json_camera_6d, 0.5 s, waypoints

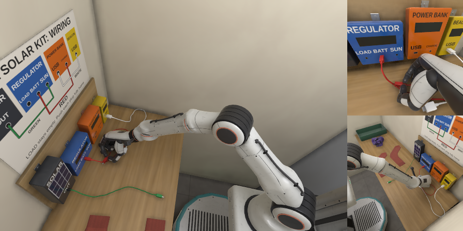R -345 213 928, -46 84 29, -80 -53 27, 1, tips 26 43 154, 27 70 155, 9 61 101, -14 57 90, -30 56 81. Camera 892, 16 -64 -75
{"arm": {"position": [-0.345, 0.213, 0.928], "rotation": [-0.384, 0.111, -0.917, -0.801, -0.534, 0.270], "gripper": 0.001, "thumb": [0.026, 0.043, 0.154], "index": [0.027, 0.070, 0.155], "middle": [0.009, 0.061, 0.101], "ring": [-0.014, 0.057, 0.090], "little": [-0.030, 0.056, 0.081]}}

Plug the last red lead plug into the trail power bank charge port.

{"arm": {"position": [-0.346, 0.214, 0.930], "rotation": [-0.383, 0.112, -0.917, -0.801, -0.535, 0.269], "gripper": 0.000, "thumb": [0.025, 0.053, 0.152], "index": [0.028, 0.065, 0.152], "middle": [0.010, 0.062, 0.092], "ring": [-0.014, 0.058, 0.082], "little": [-0.030, 0.058, 0.075]}}
